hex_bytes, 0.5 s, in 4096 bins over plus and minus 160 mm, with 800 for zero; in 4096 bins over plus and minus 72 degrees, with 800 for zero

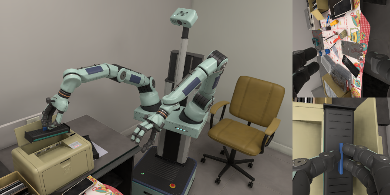R -452 685 1091, -41 89 -22, -71 -16 69, 0, tips 0 -11 176, 15 11 178, -15 11 178. L 30 703 1008, -53 59 -60, 39 80 45, 90, tips 0 57 177, 15 -55 178, -15 -55 178. Camera 947, 3 41 91, 100 -8 0

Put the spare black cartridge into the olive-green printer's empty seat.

7ED7E09F380280C7ECFFF800800800800800800800800800800800800800800800694800800800800800800800800800
